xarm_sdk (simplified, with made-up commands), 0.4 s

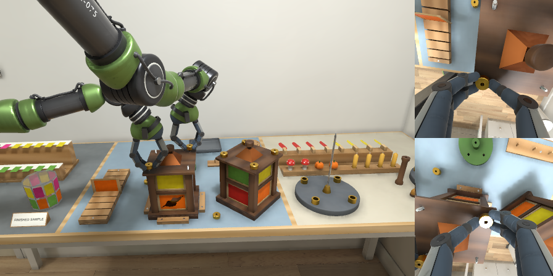R 583 -16 196, 4 -3 -100, 82 -57 5, 14, tips 0 -15 144, 12 17 146, -12 16 146. L 423 -6 196, -3 4 -100, 68 -74 -5, 14, tips 0 15 144, 12 -15 146, -12 -15 146. Base. Camera -35 -636 624, 69 59 -42, 64 -77 -4
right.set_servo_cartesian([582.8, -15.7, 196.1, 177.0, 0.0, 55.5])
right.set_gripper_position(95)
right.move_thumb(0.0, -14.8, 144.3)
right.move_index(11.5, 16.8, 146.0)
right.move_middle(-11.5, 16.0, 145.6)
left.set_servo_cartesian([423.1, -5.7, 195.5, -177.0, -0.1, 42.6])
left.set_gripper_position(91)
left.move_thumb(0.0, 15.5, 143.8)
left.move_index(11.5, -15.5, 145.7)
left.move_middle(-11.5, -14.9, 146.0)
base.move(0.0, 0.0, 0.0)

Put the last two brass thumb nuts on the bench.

right.set_servo_cartesian([583.4, -15.7, 200.8, 177.0, 0.1, 55.5])
right.set_gripper_position(3)
right.move_thumb(0.0, 2.2, 136.3)
right.move_index(11.5, 1.8, 140.0)
right.move_middle(-11.5, 3.0, 140.6)
left.set_servo_cartesian([423.4, -5.6, 200.3, -177.0, -0.2, 42.5])
left.set_gripper_position(0)
left.move_thumb(0.0, -10.4, 129.8)
left.move_index(11.5, 6.1, 136.4)
left.move_middle(-11.5, 7.9, 135.1)
base.move(0.0, -0.1, 0.0)
